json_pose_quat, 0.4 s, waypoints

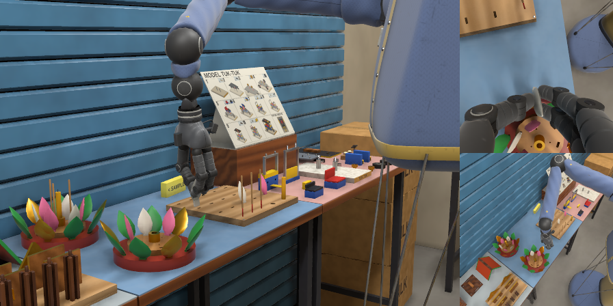R 602 -100 129, -4 -11 -99, -77 64 -4, 1, tips 0 -13 176, 15 11 178, -15 11 178. Base. Camera 274 1370 503, 16 -97 -19, -99 -16 -1
{"arm": {"position": [0.602, -0.100, 0.129], "rotation": [0.041, 0.421, -0.905, 0.043], "gripper": 0.001, "thumb": [0.000, -0.013, 0.176], "index": [0.015, 0.011, 0.178], "middle": [-0.015, 0.011, 0.178]}, "base": [0.000, 0.000, 0.000]}

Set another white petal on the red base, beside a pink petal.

{"arm": {"position": [0.619, -0.016, 0.109], "rotation": [0.060, 0.683, -0.727, 0.041], "gripper": 0.000, "thumb": [0.000, 0.000, 0.170], "index": [0.015, 0.000, 0.174], "middle": [-0.015, 0.002, 0.173]}}
